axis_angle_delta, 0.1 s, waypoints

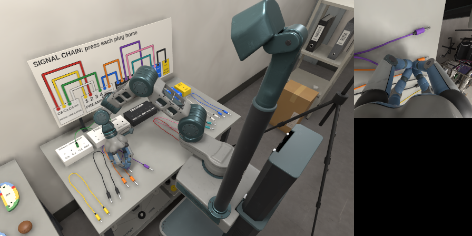R 396 275 49, -56 2 -83, -55 73 40, 4, tips 0 -15 154, 8 0 157, 0 8 157, -15 0 154. Base. Camera -167 577 965, 47 -54 -70, -72 -69 6

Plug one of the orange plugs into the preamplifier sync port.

position: 2.8 2.0 -1.7; rotation: 0.04 -0.07 -1.00 1.1; gripper: 0.0; thumb: 0.0 2.1 -1.3; index: -3.9 0.0 -3.5; middle: 0.0 -3.9 -3.4; ring: 3.4 0.0 -2.6
base: 0.0 0.0 0.0
